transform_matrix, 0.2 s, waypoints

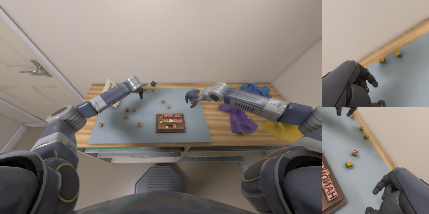R 523 -185 110, 0 0 -100, 87 50 0, 16, tips 15 25 124, 15 69 125, 6 43 74, -10 40 66, -22 39 60. L 619 138 88, -1 0 -100, -98 -18 1, 16, tips 15 -25 124, 16 -69 126, 6 -43 74, -10 -40 66, -21 -39 59. Base. Head 0 54. Camera 107 -1 663, 58 0 -82, 0 -100 0
right matrix: -0.496 0.869 0.000 0.523 0.869 0.496 0.001 -0.185 0.001 0.000 -1.000 0.110; gripper: 0.016; thumb: 0.015 0.025 0.124; index: 0.015 0.069 0.125; middle: 0.006 0.043 0.074; ring: -0.010 0.040 0.066; little: -0.022 0.039 0.060
left matrix: 0.178 -0.984 -0.006 0.619 -0.984 -0.178 0.001 0.138 -0.002 0.005 -1.000 0.088; gripper: 0.016; thumb: 0.015 -0.025 0.124; index: 0.016 -0.069 0.126; middle: 0.006 -0.043 0.074; ring: -0.010 -0.040 0.066; little: -0.021 -0.039 0.059
base: 0.000 0.000 0.000
head: -0.001 0.951

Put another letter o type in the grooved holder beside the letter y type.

right matrix: -0.496 0.868 -0.001 0.523 0.868 0.496 0.000 -0.185 0.001 0.000 -1.000 0.110; index: 0.015 0.068 0.125; middle: 0.006 0.044 0.073; ring: -0.010 0.041 0.065; little: -0.021 0.039 0.060
left matrix: 0.230 -0.973 0.002 0.667 -0.973 -0.230 0.001 0.179 -0.001 -0.002 -1.000 0.087; index: 0.015 -0.069 0.125; middle: 0.006 -0.044 0.074; ring: -0.010 -0.040 0.065; little: -0.021 -0.039 0.060
head: -0.002 0.950
